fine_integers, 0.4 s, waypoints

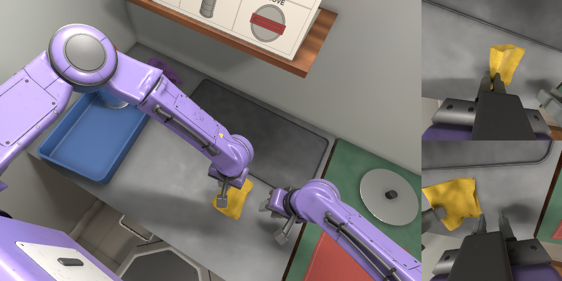R 444 -165 87, -5 25 -97, 18 -95 -26, 30. L 441 -20 86, 0 -1 -100, 16 -99 1, 10. Base. Camera 219 -79 798, 40 22 -89, 55 -84 4
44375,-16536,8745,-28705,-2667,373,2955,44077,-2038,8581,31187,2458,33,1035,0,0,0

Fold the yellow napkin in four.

44343,-16541,8743,-28704,-2668,373,2955,43926,-1477,13499,31698,2488,-80,727,0,-2,2
